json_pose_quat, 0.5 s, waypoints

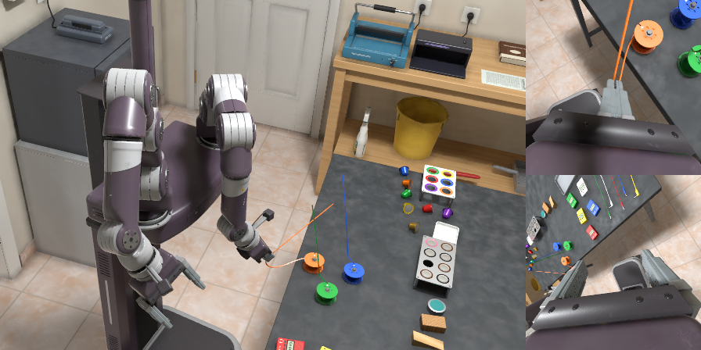R 288 -399 1106, 43 27 -86, -24 -88 -40, 94. L 304 53 857, 29 53 -80, 83 -56 -7, 2. Base. Camera 722 -1111 2082, -29 74 -60, 90 42 8
{"right": {"position": [0.288, -0.399, 1.106], "rotation": [0.177, -0.950, 0.165, -0.198], "gripper": 0.094}, "left": {"position": [0.304, 0.053, 0.857], "rotation": [0.177, -0.842, -0.435, -0.264], "gripper": 0.002}, "base": [0.000, 0.000, 0.000]}

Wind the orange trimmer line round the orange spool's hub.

{"left": {"position": [0.382, 0.050, 0.842], "rotation": [0.018, -0.816, -0.462, -0.348], "gripper": 0.005}, "base": [0.000, 0.000, -0.001]}
